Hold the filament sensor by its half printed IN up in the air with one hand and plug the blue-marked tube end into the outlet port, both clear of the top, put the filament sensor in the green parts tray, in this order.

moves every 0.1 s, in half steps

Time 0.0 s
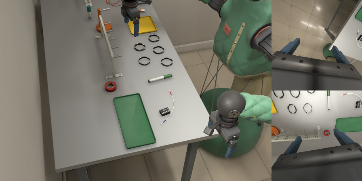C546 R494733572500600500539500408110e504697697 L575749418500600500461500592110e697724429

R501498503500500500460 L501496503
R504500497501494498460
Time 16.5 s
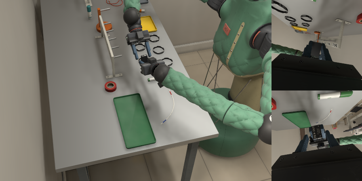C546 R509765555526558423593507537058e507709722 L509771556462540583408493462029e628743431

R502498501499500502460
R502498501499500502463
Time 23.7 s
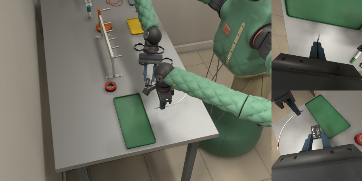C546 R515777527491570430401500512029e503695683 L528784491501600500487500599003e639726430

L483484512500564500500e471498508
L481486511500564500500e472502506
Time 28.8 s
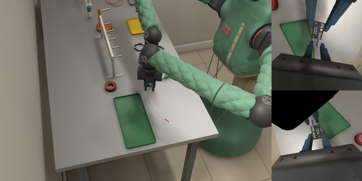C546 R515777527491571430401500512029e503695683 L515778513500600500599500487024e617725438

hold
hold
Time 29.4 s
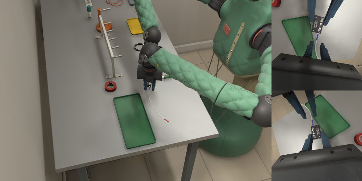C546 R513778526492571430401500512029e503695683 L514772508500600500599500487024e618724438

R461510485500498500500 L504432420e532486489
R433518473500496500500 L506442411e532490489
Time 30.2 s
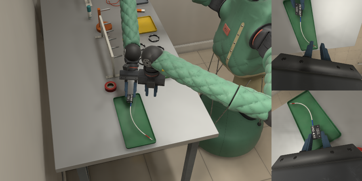C546 R491796517494571430400501509029e497709674 L515760489500600500599500487024e628722435

R502540501e489532481
R503528504
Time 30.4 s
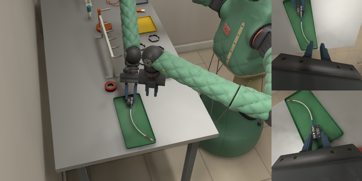C546 R492801517494571430400501509029e496711672 L516760489500600500599500487024e629721435

R501514503 L499498502
hold
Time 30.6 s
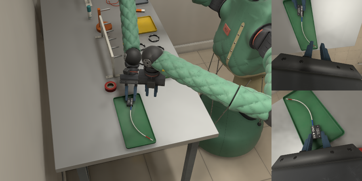C546 R491802517494571430400501509029e496712672 L515760489500600500599500487024e628721435

hold
hold
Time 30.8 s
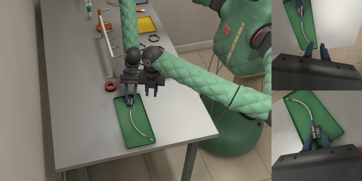C546 R491802517494571430400501509029e496712672 L515760489500600500599500487024e628722435

R503498504500500500519
hold
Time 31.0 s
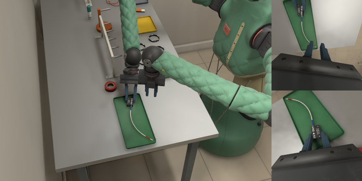C546 R491802517494571430400501509032e496712672 L515760489500600500599500487024e628722435

hold
hold
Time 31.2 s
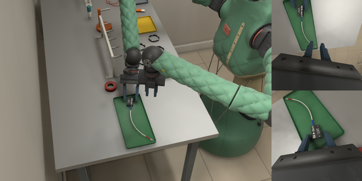C546 R491802517494571430400501509048e495712672 L515760489500600500599500487024e628722435

R502496501
R503484504
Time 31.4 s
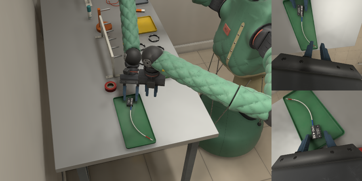C546 R491802517494571430400501509048e495712672 L515760489500600500599500487024e628722435

R503468508
R503440517
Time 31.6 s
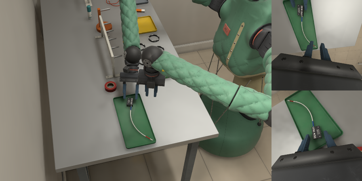C546 R491798518494571430400501509048e496711673 L515760489500600500599500487024e628722435

R504418524e509476527
R505408530e512472535
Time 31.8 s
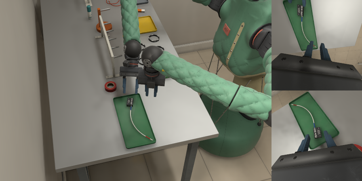C546 R492789520494571430400501509048e497707677 L515760489500600500599500487024e629722435

R505412530e510478534
R504436524
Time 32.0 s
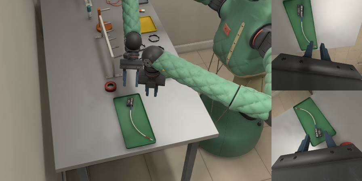C546 R492780523494571430400501509048e499703682 L516760489500600500599500487024e629722434

R504458515
R503480508
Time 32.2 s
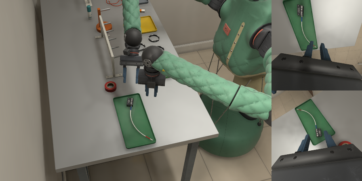C546 R492777524494571430400501509048e500702684 L515760489500600500599500487024e629722434

R503490504
R501496503
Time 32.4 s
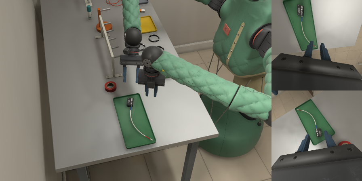C546 R492777524494571430400501509048e500702684 L515760489500600500599500487024e628722435

hold
hold
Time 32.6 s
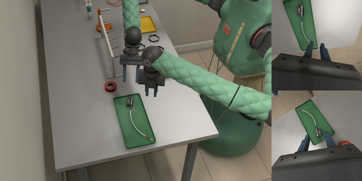C546 R492777524494571430400501509048e500702685 L515760489500600500599500487024e628722435

hold
hold
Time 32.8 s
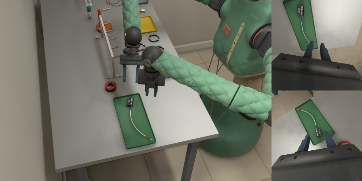C546 R492777524494571430400501509048e500702685 L515760489500600500599500487024e628722435

hold
hold
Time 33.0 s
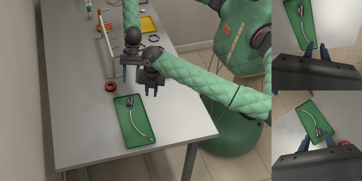C546 R492777524494571430400501509048e500702685 L515760489500600500599500487024e628722435

done
